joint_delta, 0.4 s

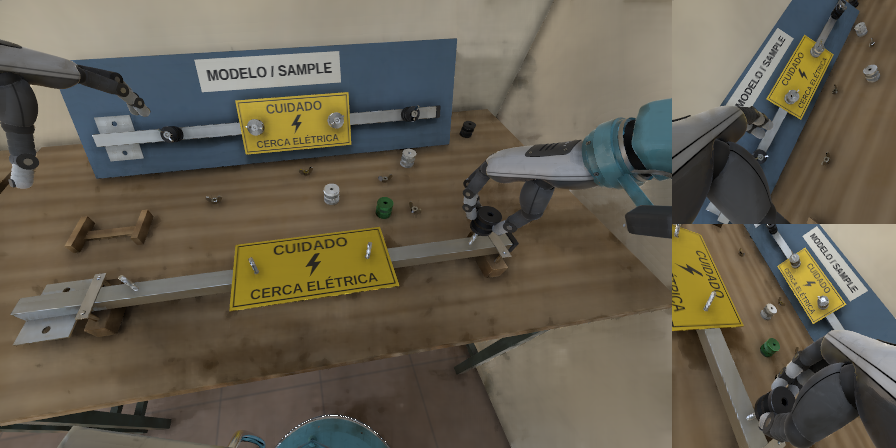R joints 113 66 -91 131 -94 60 -157, 444 -181 122, 0 0 -100, 71 71 0, 24, tips 15 27 124, 21 65 125, 4 65 125. L joints 133 86 -92 126 94 -80 27, 432 341 212, -1 0 -100, -97 26 1, 96, tips 15 33 110, 21 -126 110, 4 -126 112. Torso joints 226. Base. Head 6 51. Camera 178 8 414, 62 6 -78, 10 -99 0

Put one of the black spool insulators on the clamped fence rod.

R487502494504483490504485t501516496i499490497m500493497 Lt500500500i500500500m500500500 B500500500 E501500
